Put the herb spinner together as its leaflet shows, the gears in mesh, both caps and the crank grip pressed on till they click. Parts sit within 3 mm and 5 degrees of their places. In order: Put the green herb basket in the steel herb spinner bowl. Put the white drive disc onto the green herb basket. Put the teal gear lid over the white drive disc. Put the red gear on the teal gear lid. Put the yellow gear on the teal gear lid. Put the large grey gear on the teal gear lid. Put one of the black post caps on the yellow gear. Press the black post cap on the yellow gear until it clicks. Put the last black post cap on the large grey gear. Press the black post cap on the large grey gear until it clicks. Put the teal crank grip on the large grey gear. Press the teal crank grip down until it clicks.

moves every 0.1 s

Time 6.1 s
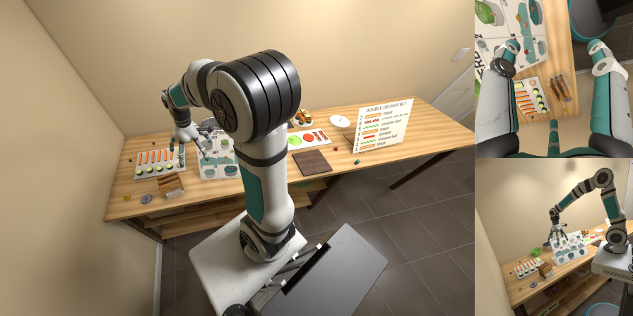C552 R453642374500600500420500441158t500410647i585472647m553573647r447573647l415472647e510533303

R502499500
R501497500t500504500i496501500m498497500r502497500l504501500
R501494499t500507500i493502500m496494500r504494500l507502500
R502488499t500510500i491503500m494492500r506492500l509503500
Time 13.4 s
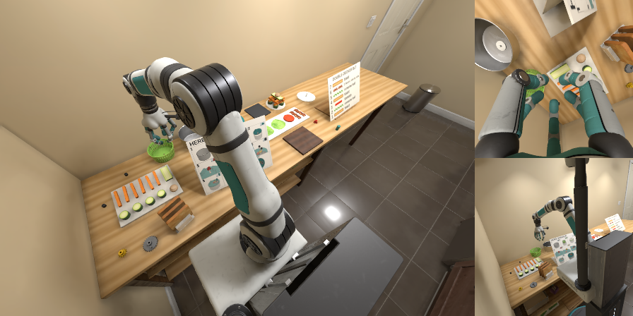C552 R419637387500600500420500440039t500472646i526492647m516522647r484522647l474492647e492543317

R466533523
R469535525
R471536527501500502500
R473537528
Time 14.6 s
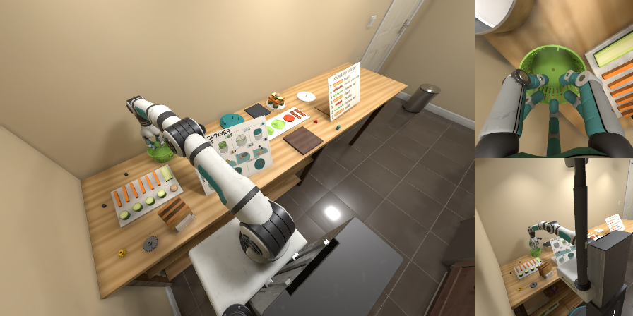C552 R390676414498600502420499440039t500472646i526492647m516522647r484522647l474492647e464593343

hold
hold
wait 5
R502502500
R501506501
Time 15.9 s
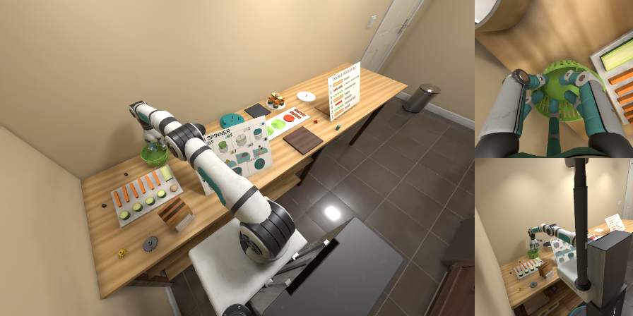C552 R390683415499600502420500440038t500474645i526492647m516522647r484522647l474492647e463600344

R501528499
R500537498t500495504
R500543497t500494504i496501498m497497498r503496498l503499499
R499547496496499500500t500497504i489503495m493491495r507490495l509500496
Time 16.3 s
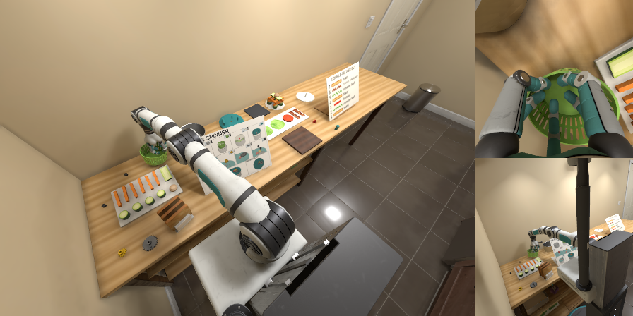C552 R389690416499600504420502440032t500482642i517487644m516521646r484522647l483488644e461606346

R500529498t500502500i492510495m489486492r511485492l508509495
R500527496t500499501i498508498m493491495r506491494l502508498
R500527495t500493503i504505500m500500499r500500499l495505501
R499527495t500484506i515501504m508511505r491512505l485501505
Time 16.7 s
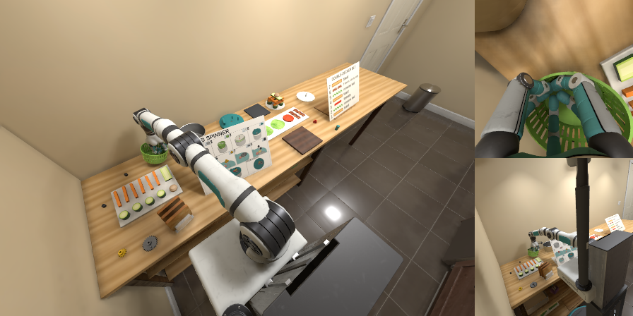C552 R389692417500600504420502440011t500486639i511489641m508511640r492510640l490490640e460609346

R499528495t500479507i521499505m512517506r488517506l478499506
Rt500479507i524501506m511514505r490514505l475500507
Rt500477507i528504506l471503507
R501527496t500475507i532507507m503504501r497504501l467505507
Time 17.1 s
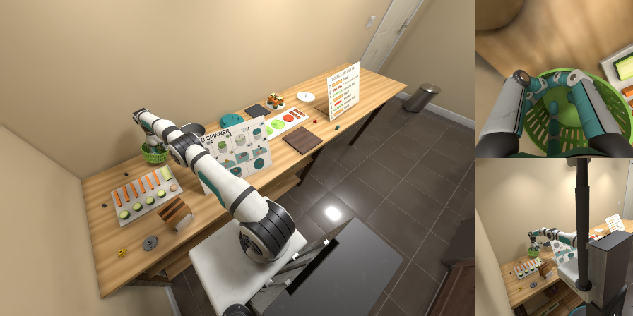C552 R389692417500600503420502440042t500479642i511480641m520527646r481526646l489482640e460610346

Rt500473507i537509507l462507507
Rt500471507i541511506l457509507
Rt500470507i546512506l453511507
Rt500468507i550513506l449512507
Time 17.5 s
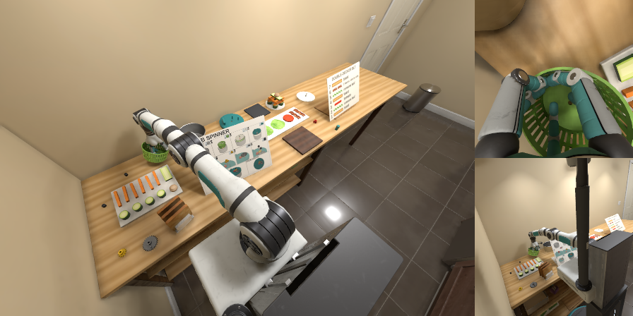C552 R389692417500600503420502440047t500476643i511478641m521528647r479528647l489479640e460610346

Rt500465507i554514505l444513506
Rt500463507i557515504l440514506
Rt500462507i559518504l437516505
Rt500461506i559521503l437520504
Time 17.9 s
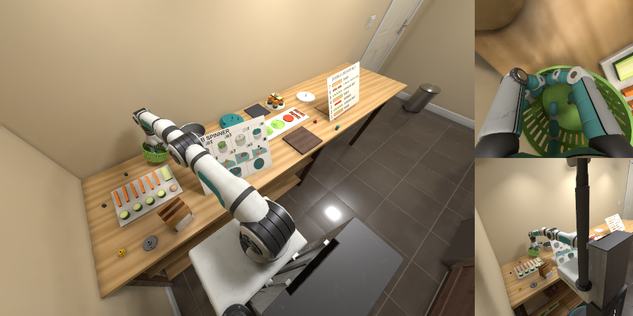C552 R389692417500600503420502440049t500473644i513476641m521528647r479528647l487475641e460609346

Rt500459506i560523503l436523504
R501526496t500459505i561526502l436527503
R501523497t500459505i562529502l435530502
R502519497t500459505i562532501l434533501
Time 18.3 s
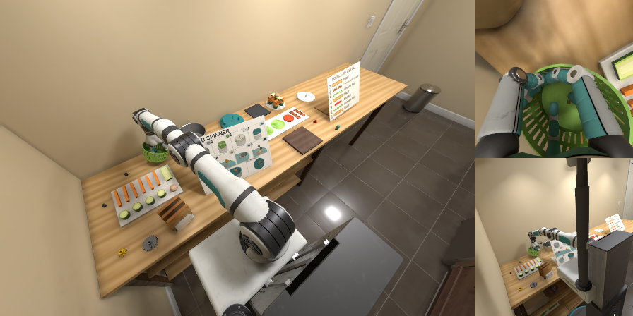C552 R388692417500600503420502440050t500471644i514473641m521528647r479528647l486472641e460609346

R502514497t500459505i563532501l434534501
R502508498t500459504l435534501
R502504499t500460504
R503500499t500461504l438534500
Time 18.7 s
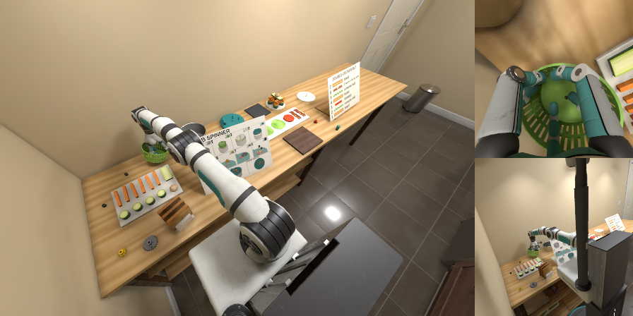C552 R389689416499600502420501440054t500465646i525477644m521528647r479528647l475471644e461606346

R503501497t500485504i526522504m499498500r501498500l474528505
R503497497t500501502i506516503m496495500r503495500l495523504
R502497497t500507501i494509501m495493500r505493500l505519502
R500493497i489504500m494491500r507491500l509511500
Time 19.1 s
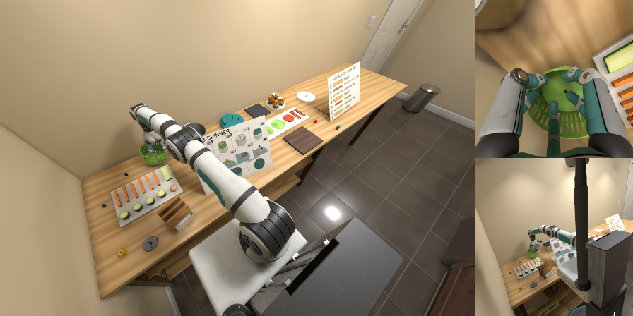C552 R389686415499600501420500440044t500471646i532491648m518524647r482524647l470489648e462603345

R499487497500500501500t500505500i493501499m497496500r504496500l506503499
R500482496t500506500i493501499m497496500r503496500l506501499
R500482495501500501500t500508496i489503495m494492495r506492495l511503495
R499484495t500517491i475507486m485480486r515480486l525508486
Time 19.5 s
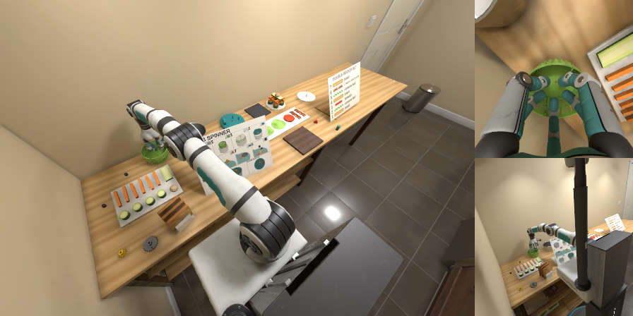C552 R388680413498600502420500440028t500478646i521494646m513517646r487517646l479493646e463597343

R499487495500500501500t500500501i500499500m499500500r500499500l500500501
R500491496t500503499i496501498m497496498r502496498l504501498
R500494498t500493504i511497506m506509506r493509506l489497506
Rt500495502i507498504
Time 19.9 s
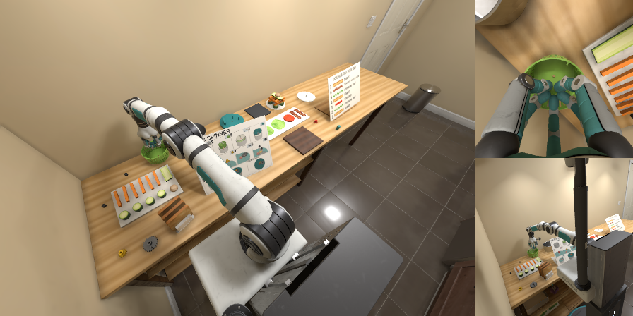C552 R387675412498600502420499440014t500483644i514495642m508511643r491511643l487495643e463594342

Rm505507504
R502499499
hold
Rl499500500
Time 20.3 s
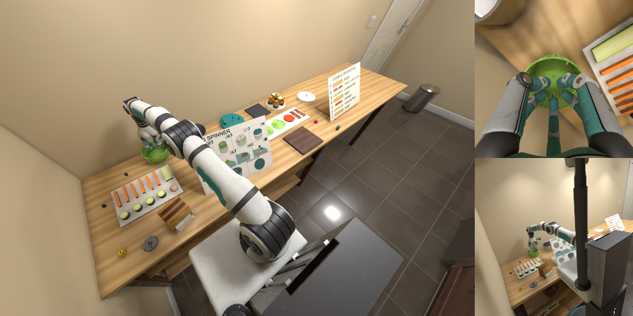C552 R387675412498600502420499440029t500478646i521493646m513518647r487518647l479493647e463594342

hold
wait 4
R502490499
R502481499
R502485500
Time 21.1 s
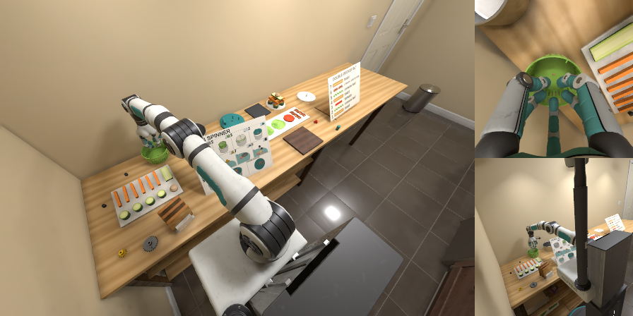C552 R388672412498600502420499440029t500478646i521493646m513518647r487518647l479493647e463592342

hold
hold
R501499499
hold
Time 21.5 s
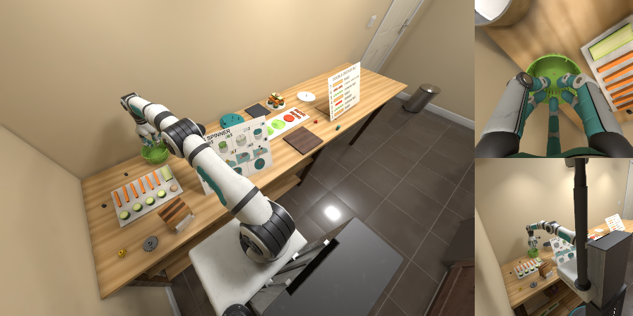C552 R388671412498600502420499440029t500478646i521493646m513518647r487518647l479493647e463592342

hold
B500501500
B500509500
B499523500
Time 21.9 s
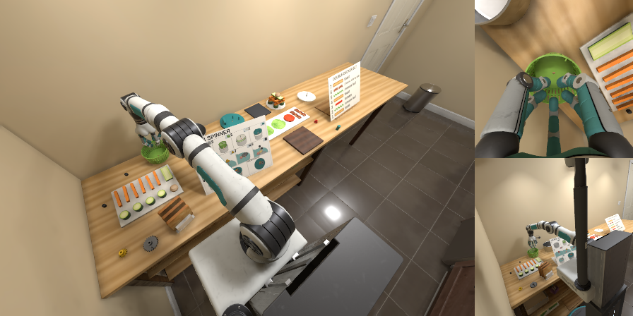C552 R387671411497600502420499440029t500478646i521493646m513518647r487518647l479493647e462592341

B498536501
B498543501
B498542501
B498533501
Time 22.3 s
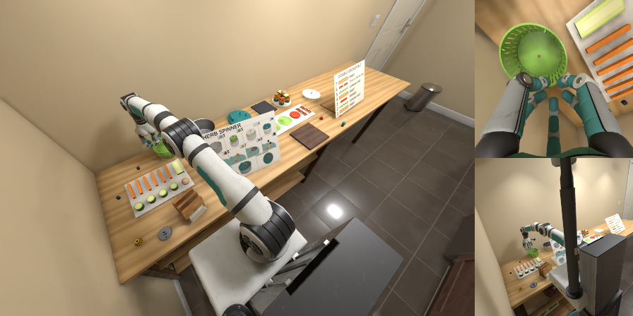C552 R388670412498600502420500440029t500478646i521493646m513518647r487518647l479493647e464592342

B499518501
hold
hold
hold
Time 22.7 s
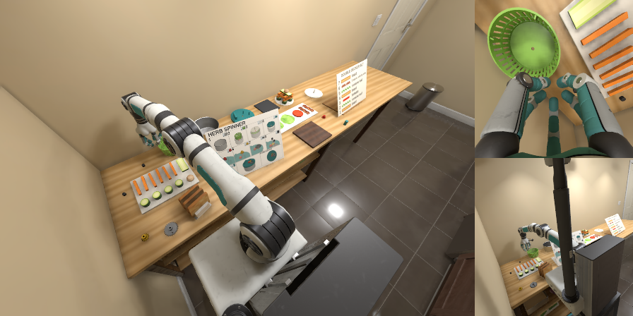C552 R388670412498600502420499440029t500478646i521493646m513518647r487518647l479493647e464592342

hold
hold
hold
hold
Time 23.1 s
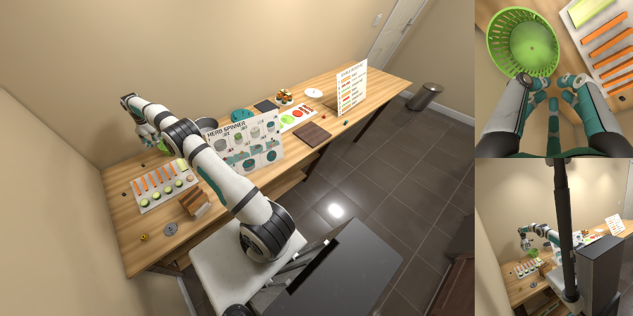C552 R387671412498600502420499440029t500478646i521493646m513518647r487518647l479493647e463592342

R504500502
R515504514
R527508527
R532510533
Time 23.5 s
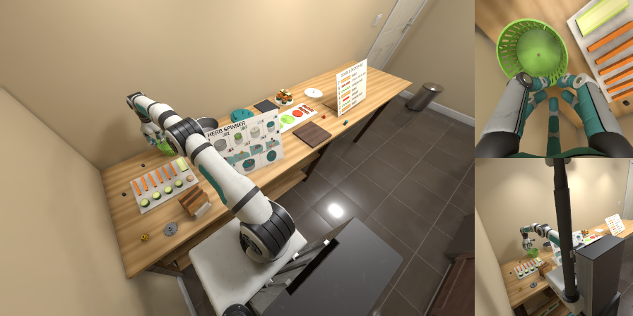C552 R393673418498600502420499440029t500478646i521493646m513518647r487518647l479493647e466594345

R530510531
R519506518501500500500
R507501505
hold
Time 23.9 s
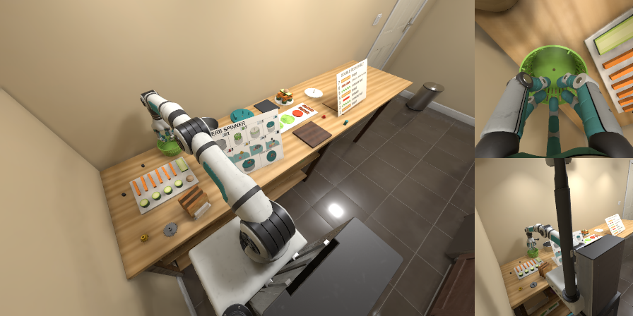C552 R401676427497600503420500440029t500478646i521493646m513518647r487518647l479493647e469597349

hold
hold
hold
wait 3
R502501500500498500500
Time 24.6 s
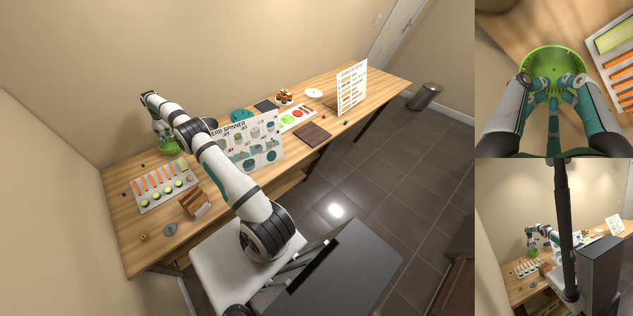C552 R401676427498600503420500440029t500478646i521493646m513518647r487518647l479493647e469597349

R501505500500496500500
R501511500500495500500
R500516500500494500500
R501522500500496500500
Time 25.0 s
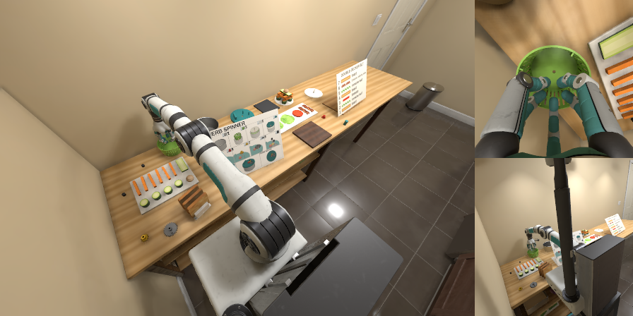C552 R400681427498600502425500434029t500478646i521493646m513518647r487518647l479493647e468601350

R501525500500498500500
R502526500
R502525500
R502521499
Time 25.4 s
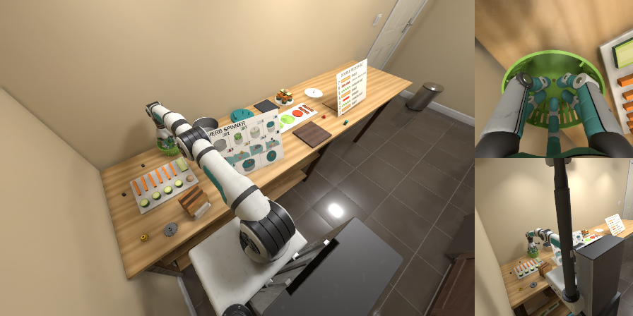C552 R400693427498600502426500433029t500478646i521493646m513518647r487518647l479493647e467608350

R501517499
R501510499
R502506499t500498500i502499500m501502500r499502500l498499500
R502502499t500495500i506498500m503505500r497505500l495498500
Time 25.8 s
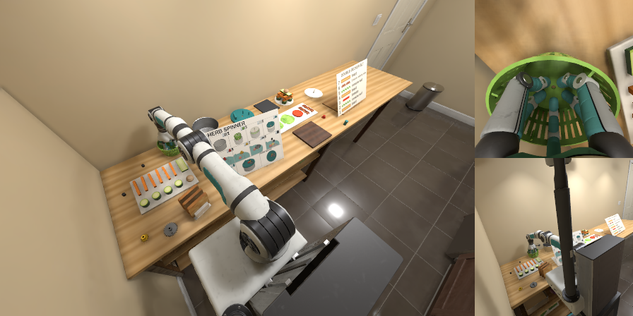C552 R400698427498600502426500433029t500477646i521493646m513518647r486518647l479493647e467612351

R502502499t500491500i509497500m505507500r495507500l492497500
Rt500490500i511497500m507509500r494509500l490497500
R502500499m506508500
Rt500496500i508498501m505507500r497504500
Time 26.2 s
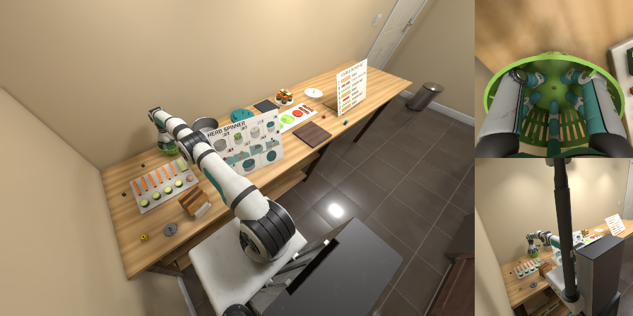C552 R400699427498600502426500433044t500469646i530491646m517524646r483525646l469490647e467613351

Rt500495501i507498501m505507501r496505501
Rt500494501i507497501m506509501r495506501l497499500
R502500499t500493501i508497501m507510502r494506501
Rt500493501i508497502m507511502r493507501
Rt500492501i509496502m508512502l495499501
Rt500491501i510496502m508512502r492508501l495498501
Rt500490501m509513502r491509501l494498501
Ri511496502m509514501r491510501
Rt500489501m510515501r490511501l494498500
Rt500488501i512495502m510516501r489512501
Rt500487501i513495502m511517501r488513501l493498500
R502499499m512518502r487514502l492497501
R502496499t500486501i514494502l491497501
R503490500t500485501i515494502m513519501r486515502
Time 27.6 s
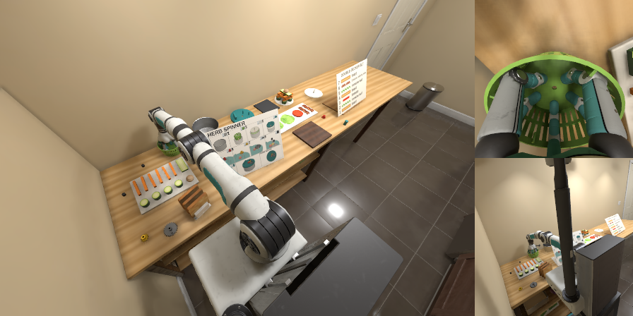C552 R400699427498600502426500433045t500469646i530491646m518524646r483524646l470490646e467612351

R506479502500499501500t500484501m513520501r485516501l490497501
R511469504t500483501i516493502m514521501r485516501
R519462509500498500500t500482501m515521501r484517501l489496501
R527459514500496500500t500481501i517493503m515522501r484518501l488496502
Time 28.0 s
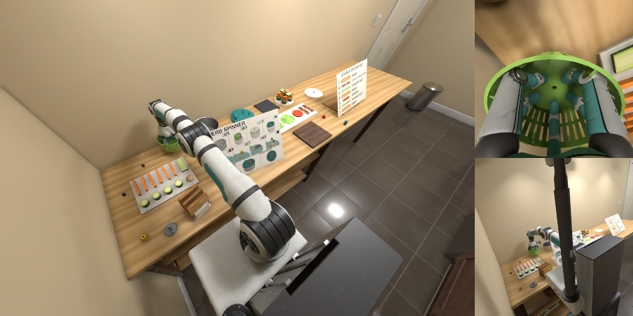C552 R405687430497600503427500431045t500469646i530491646m518524646r483524646l469490646e470602351

R534458518500495500500t500480501i518492503m516523501r483519501
R540460521500495500500t500479502m517524501r482520501l488496502
R544465524500495500500t500478502i519492503m517525501l488497501
R547471525500495500500i520492503m518525501r481521501
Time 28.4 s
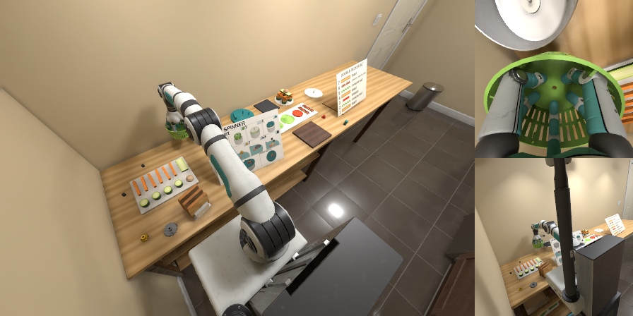C552 R421670439497600503433500426046t500468647i530491646m518524646r482525646l468489647e479590354

R549478527500495499500t500478501i520491503m518526501r481522501
R550484528500495499500i521491503m519527500r481522500
R548494526500495500500t500477500i522491503r480522500l488497500
R543502523500495500500i522490503m520528500r480523499
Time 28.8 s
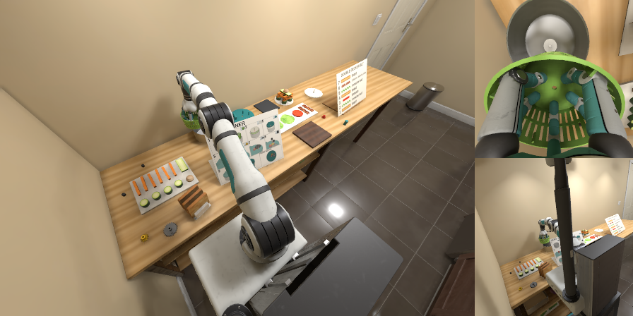C552 R442664452497600502439500421046t500468647i530491646m518525646r482525646l468489647e488589359

R533509517500497500500t500476500i523490503m521529500
R521513511500498500500r479524500
R510514505i524490503r478526500l486496501
R504512501i525489503
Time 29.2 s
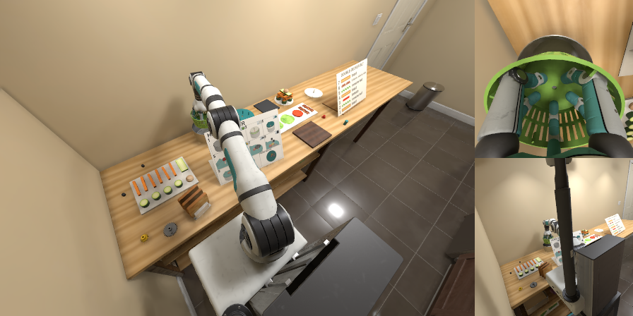C552 R452669458497600501442499418046t500469646i530491646m518525646r482525646l469490646e492595363

R501507499r478526499l485496501
R501503498i526489503
Ri527488503
Rl484496501
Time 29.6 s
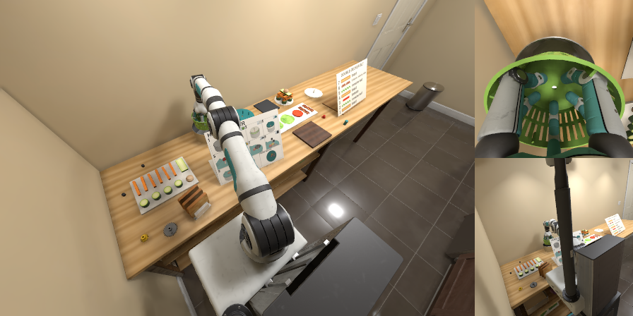C552 R452672458497600502442500418045t500469646i530491646m518525646r482525646l469490646e492595363

Ri528488503
hold
Ri529487502l483496500
Ri530487502
R500498498
Ri531487502l481495501
Rt500475501i532486502
Rl480495501
Ri533486502
Rl480495501
Ri534485502l479495501
Ri535485502
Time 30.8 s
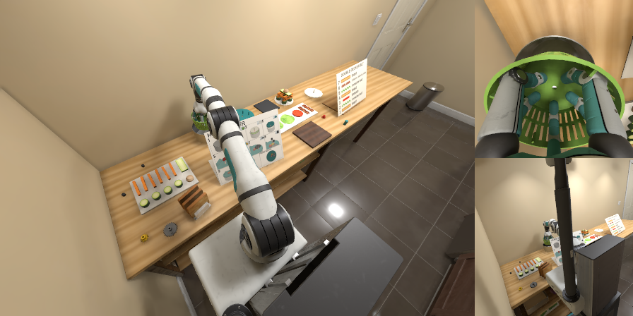C552 R452672457497600502442500418046t500468646i531490646m517524646r482525646l469490646e492595363

hold
Ri536484501m522528499l479495500
hold
Ri537484501l478495500
R500500499t500476500i538484501
R500504499500501499500
R501509499i539483501m522529500l477494501
R501513499l476494501
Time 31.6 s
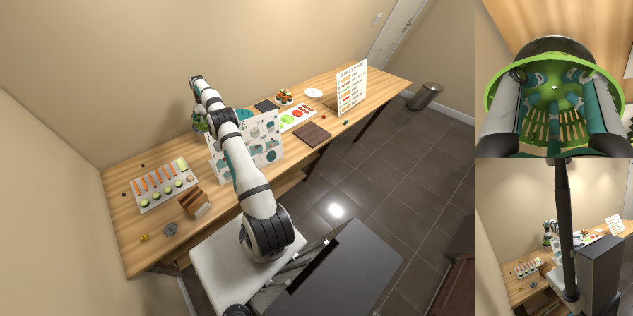C552 R451674458498600502441500419045t500469646i531490646m518524646r482524646l468489646e492597363

R501517499
R501521500
R501523499l477495499
R501524499t500475501
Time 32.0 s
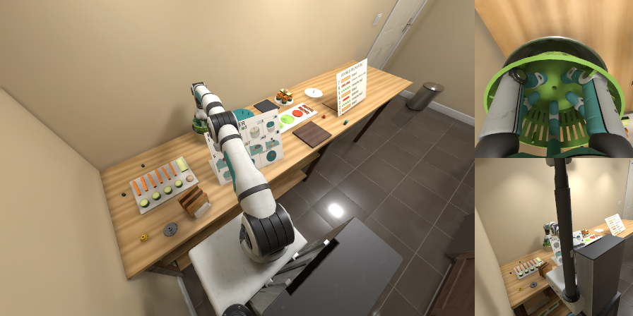C552 R451684458498600501441500419045t500469646i531490646m518524646r482524646l468489647e492601364

R500522499501501500500l476495499
R501521499
R501517499i540483501
R501514499l474494500
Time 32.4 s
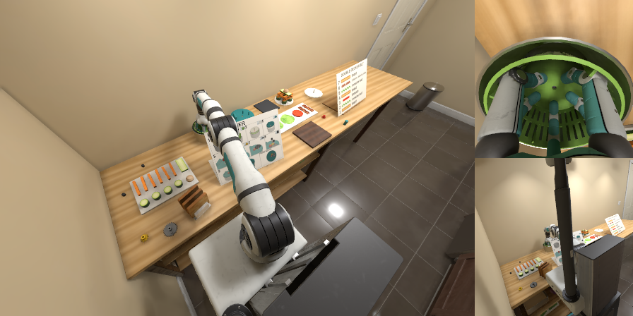C552 R451693458498600502441500419045t500468646i531490646m518524646r482524646l469490646e491606365

R500509499l473494500
R501507498m522528499r478527499
R501503499l473494500
hold
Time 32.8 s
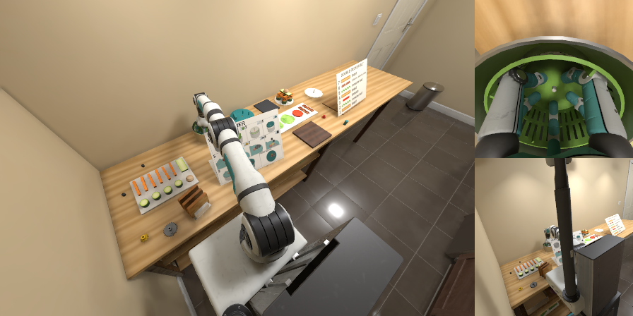C552 R451696458498600502441501419046t500468646i531490646m518525646r482524646l468490646e491609365

Rm522527499l472494500
Ri540483501
Rl472493500
Rr479528500
hold
Rl472494500
Rt500495502i509496503m506506502r496506502l495499501
R501501499500499500500t500502501i499500502m500499502r502499501l504501500
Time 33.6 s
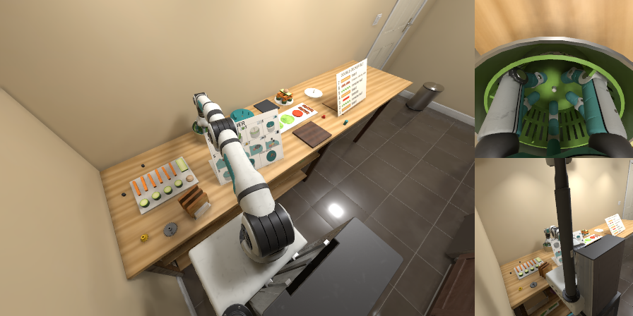C552 R451696458498600502441500419048t500467647i531490646m518525646r481526647l467489647e491609365

Rt500504500i497501501m499497501r503497500l506502499
R501501498500500500500t500507499i495501500m497496500r504495499l507502499
Ri494502499m497496499r503495499l506502499
Rt500505498i493502497m496494497r504494497l506502497
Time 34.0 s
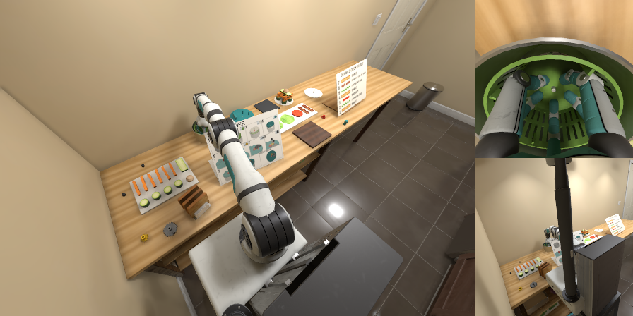C552 R451696458498600502441500419036t500474646i526491646m515521646r484521647l474492646e491609365

R501499499t500512495i483506492m489485492r511485492l516505492
R501494499t500520489i473509484m483477483r517477483l527509484
R501484499t500524485i469510477m481473476r519474476l531510477
R501475499t500516489i478507484m486482483r514482483l522507484
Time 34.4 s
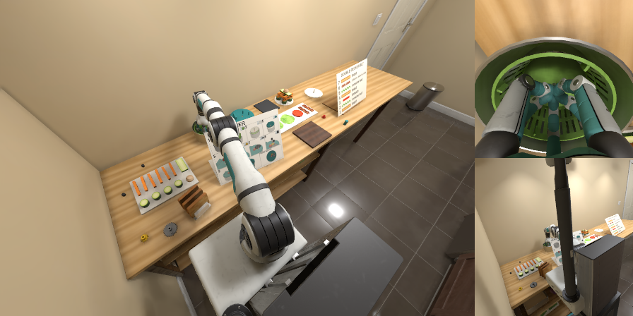C552 R451692458498600502441500419002t500489639i508496637m505506637r495506637l492496637e491606365

R501467498t500489507i513497509m509512509r492512509l486497509
R502461497t500488507i513497508m508511509r492510508l486497509
R505460493t500489506i513497507m509511508r492511507l486497508
R510461486t500496502l494498503
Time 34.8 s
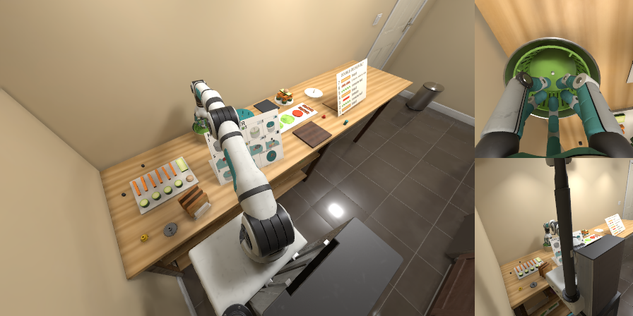C552 R453676456498600502441500419027t500478646i520493645m513516646r487516645l479493646e492595363

R514466480t500499501
R517472477i501500501m500501501
R516480479
R511487484i499500500r501500500l501500500
